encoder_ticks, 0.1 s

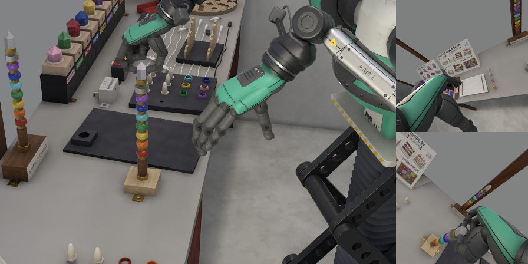R joints 131 37 -122 109 77 -69 88, 523 -127 1101, 0 1 -100, 96 -27 0, 7, tips 18 31 107, 18 61 108, 6 45 63, -10 42 56, -22 42 51. L joints 87 74 -57 127 76 -89 49, 432 249 1174, 0 0 -100, -100 0 0, 96, tips 15 12 123, 21 -106 124, 4 -106 125, -13 -107 122, -28 -104 102. Torso joints 312. Base. Camera 712 1075 1751, -21 -81 -55, -97 23 4
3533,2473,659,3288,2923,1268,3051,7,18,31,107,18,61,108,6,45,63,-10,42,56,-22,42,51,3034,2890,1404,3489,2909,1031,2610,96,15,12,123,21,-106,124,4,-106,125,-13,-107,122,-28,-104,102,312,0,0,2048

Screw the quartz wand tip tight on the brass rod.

3518,2347,661,3192,3007,1087,3326,0,18,40,102,20,51,103,6,45,63,-10,43,56,-22,42,51,3034,2889,1403,3489,2909,1032,2610,96,15,12,123,21,-106,124,4,-106,125,-13,-107,122,-28,-104,102,312,0,0,2048
